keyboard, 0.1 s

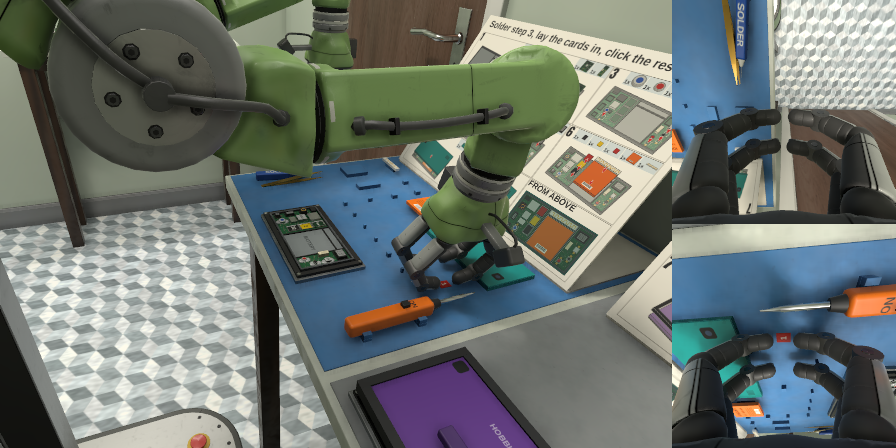R 151 347 451, -8 97 21, -94 0 -34, 19, tips 19 -18 130, 18 17 130, -18 18 130, -18 -17 130. L -2 265 803, 1 100 0, -38 0 92, 6, tips 19 11 130, 18 -11 130, -18 -11 131, -18 11 130. Base. Camera 350, 3 53 85, 100 -6 0

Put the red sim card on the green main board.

R> x9 thumb 0 2 0 index 0 -3 0 middle 0 -3 0 ring 0 2 0 L> x1
